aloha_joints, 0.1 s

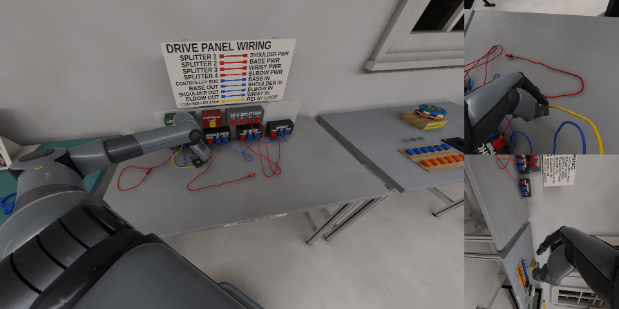R joints -31 74 28 137 45 -37 -16, 522 -392 283, 66 -41 -63, 64 75 19, 17, tips 16 23 123, 26 69 125, 6 44 75, -13 40 67. L joints 4 80 -13 114 81 -74 -49, 458 427 68, -3 46 -89, -28 85 45, 0, tips 17 -38 125, 24 -53 125, 6 -44 67, -13 -41 59. Torso joints 689. Base. Head 30 44. Camera 120 41 598, 62 36 -69, 50 -86 0
[0.067, 1.397, -0.233, 1.989, 1.412, -1.297, -0.849, 0.00, 0.017, -0.038, 0.125, 0.024, -0.053, 0.125, 0.006, -0.044, 0.067, -0.013, -0.041, 0.059, -0.544, 1.296, 0.491, 2.400, 0.784, -0.649, -0.275, 0.17, 0.016, 0.023, 0.123, 0.026, 0.069, 0.125, 0.006, 0.044, 0.075, -0.013, 0.040, 0.067, 0.689, 0.000, 0.000, 0.000, 0.527, 0.769]

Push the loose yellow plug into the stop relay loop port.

[0.121, 1.417, -0.209, 2.035, 1.468, -1.367, -0.839, 0.00, 0.019, -0.059, 0.117, 0.023, -0.035, 0.117, 0.006, -0.044, 0.064, -0.013, -0.041, 0.058, -0.544, 1.296, 0.491, 2.400, 0.784, -0.649, -0.276, 0.17, 0.016, 0.024, 0.123, 0.026, 0.069, 0.125, 0.006, 0.044, 0.075, -0.013, 0.040, 0.067, 0.689, 0.000, 0.000, 0.000, 0.524, 0.769]
